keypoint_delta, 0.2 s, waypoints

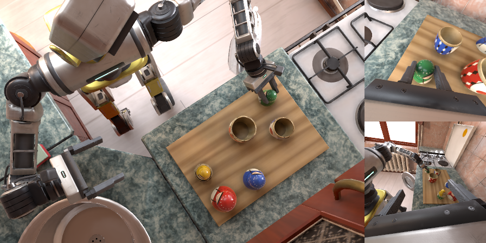R -187 715 5, 82 37 44, 56 -33 -76, 110. L 315 1005 235, 52 68 -52, -71 0 -71, 44. Base. Camera 1065, 0 99 14, 100 0 0

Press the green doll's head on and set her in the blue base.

R500500500 L498482496507497504494498491 B500500500
